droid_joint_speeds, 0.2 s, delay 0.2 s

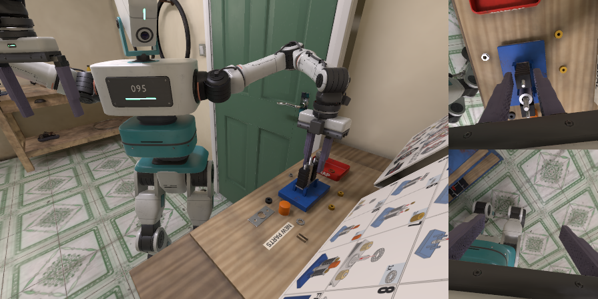R joints 132 44 -87 114 -48 105 -103, 304 -165 1158, 0 0 -100, 0 -100 0, 128. L joints 59 121 -64 115 104 -82 -49, 227 552 953, 0 0 -100, 72 70 0, 35. Torso joints 342. Camera 784 307 1309, -88 -6 -48, -5 100 -2

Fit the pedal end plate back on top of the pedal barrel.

[0.00, 0.00, 0.00, 0.00, 0.00, 0.00, 0.00, 0.00, -0.02, -0.01, 0.47, -0.10, 0.18, -0.41, 0.04, 0.65, 0.000]
